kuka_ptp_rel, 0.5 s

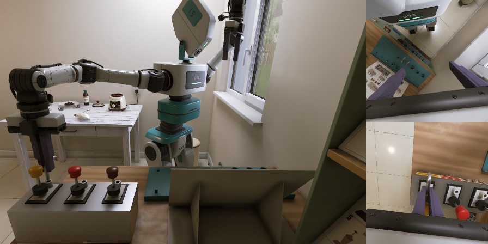R joints 74 118 -79 68 99 -90 1, 106 -765 201, 0 0 -100, 78 63 0, 8. L joints 144 13 -88 74 -40 114 -107, 320 40 546, 0 0 -100, 0 100 0, 128. Torso joints 393. Base. Camera 720 -933 539, -54 78 -33, 81 59 5

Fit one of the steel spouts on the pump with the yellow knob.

R: PTP_REL {A1 1.11, A2 -0.41, A3 -4.05, A4 0.06, A5 0.62, A6 3.09, A7 -0.08}
R: GRIP(0.3)
